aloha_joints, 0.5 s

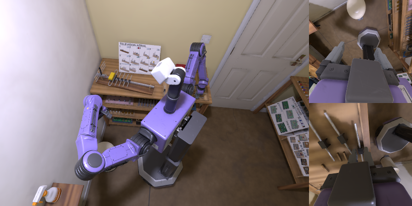R joints 155 48 -86 125 83 -26 -8, 24 -550 43, 0 0 -100, -55 84 0, 23. L joints 170 53 27 127 -24 -94 73, 380 250 323, 0 0 -100, 0 -100 0, 94. Torso joints 786. Base. Camera -123 451 1233, 29 -47 -83, -80 -59 6
[2.961, 0.924, 0.471, 2.208, -0.424, -1.644, 1.280, 1.00, 2.698, 0.834, -1.498, 2.186, 1.442, -0.460, -0.144, 0.24, 0.786, 0.000, 0.000, 0.000]

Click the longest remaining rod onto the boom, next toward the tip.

[2.962, 0.923, 0.472, 2.207, -0.421, -1.646, 1.280, 1.00, 2.643, 0.868, -1.457, 2.167, 1.526, -0.477, -0.197, 0.24, 0.785, 0.000, 0.000, 0.001]
